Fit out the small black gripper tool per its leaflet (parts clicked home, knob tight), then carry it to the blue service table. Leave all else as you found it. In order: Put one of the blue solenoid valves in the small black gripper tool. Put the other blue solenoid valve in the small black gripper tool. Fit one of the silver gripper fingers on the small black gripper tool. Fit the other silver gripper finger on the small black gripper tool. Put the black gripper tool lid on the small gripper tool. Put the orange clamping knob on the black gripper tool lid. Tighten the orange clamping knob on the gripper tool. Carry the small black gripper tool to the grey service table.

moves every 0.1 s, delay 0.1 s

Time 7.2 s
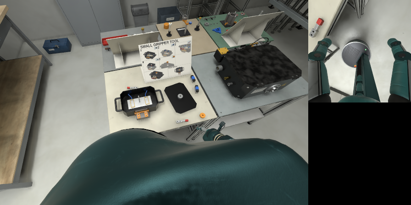C562 R574692285503600508538506407148t500416653i573542653m427542653e516646248 E475561

hold
E509494
E528480
E548466
E552462
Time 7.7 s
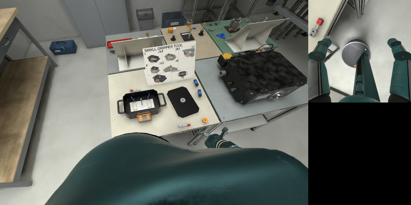C559 R579693278504600507529506405148t500416653i573542653m427542653e518648245 E480558

E538472
hold
hold
hold
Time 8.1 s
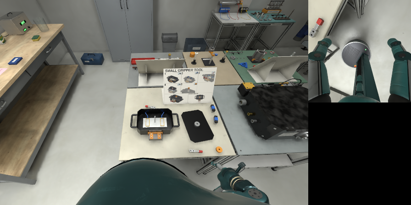C553 R585696266505600507517506402148t500416653i573542653m427542653e520650242 E488552

hold
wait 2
R498500505501498497500t500503500i497498500m503498500
R495501511502495493500t500509500i493496500m507496500
R492502518504492489500t500512500i490494500m510494500
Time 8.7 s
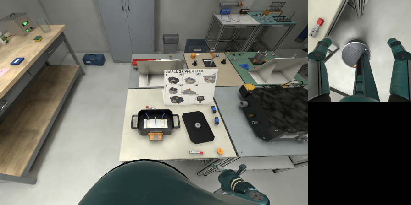C553 R584696267508599508518506402148t500418653i571541653m429541653e517650242 E488552

R490502523505490486500t500510500i491495500m509495500
R489502526505489485500t500508500i491495500m509495500
R489501527505489485500t500505500i491495500m509495500
R488501527505489485500t500505500i491495500m509495500
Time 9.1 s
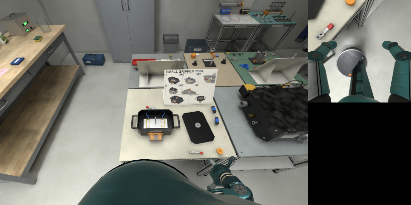C553 R581696277525595516534507406121t500431653i559534653m441534653e506652242 E488552

R488501527505489485500t500506500i491495500m509495500
R488501528505488485500t500507500i491495500m509495500
R488500527505489485500t500508500i490494500m510494500
R489500522505491487500t500508500i490494500m510494500
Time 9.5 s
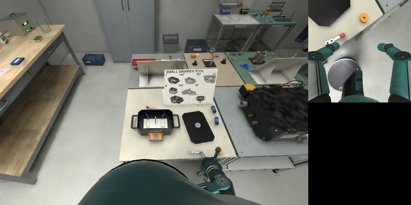C553 R577696289542586528550504413100t500438653i549528653m451528653e497653240 E488552

R492499517504493491500t500508500i490494500m510494500
R495499511502495494500t500508500i490494500m510494500
R497500506501497496500t500508500i490494500m510494500
R499500503t500510500i495497500m505497500
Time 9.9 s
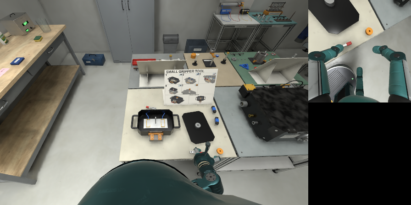C553 R574696296550579535558500418075t500448653i537521653m463521653e493653239 E488552

Rt500512500i496498500m504498500
Rt500508500
Rt500508498i487493496m513493496
Rt500503500i499499500m501500500
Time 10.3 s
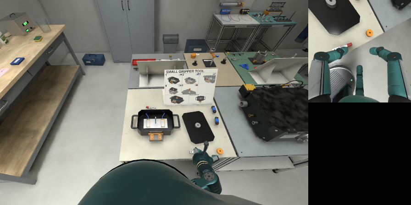C553 R574696296550579536558500419059t500460653i532518653m468518653e493653239 E488552

Rt500508499i493496498m507496498 B500500495
Rt500501500i505503501m495503501 B500500486
B500500475
Ri505503501m495503501 B500500466
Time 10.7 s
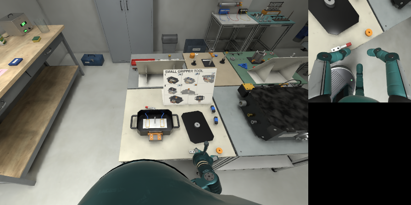C553 R574696296550579536558500419049t500465652i527516652m472516652e493653239 E488552

B500500457
R501500499 B500500448
B500500440
B500500433
